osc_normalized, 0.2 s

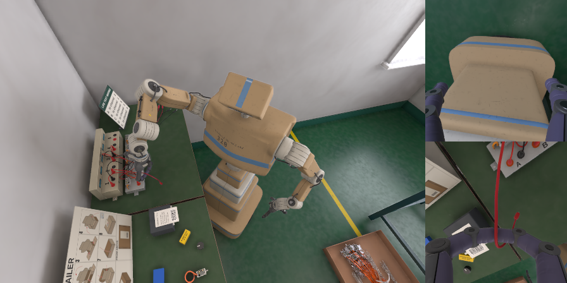R 465 -260 1035, 13 -2 -99, -97 -23 -12, 0, tips 0 -6 129, 0 4 129. L 26 314 501, -13 -23 -96, 99 7 -15, 126, tips 0 75 146, 0 -74 147. Base. Camera 657 236 1890, -51 -33 -80, -57 82 2

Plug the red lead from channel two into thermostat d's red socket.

[0.000, 0.000, 0.000, 0.000, 0.000, 0.000, 1.00, 0.000, 0.000, 0.000, 0.000, 0.000, 0.000, 0.000, 0.000, 0.000, 0.000, 0.000, 0.000, -1.00, 0.000, 0.000, 0.000, 0.000, 0.000, 0.000, 0.000, 0.000, 0.000]
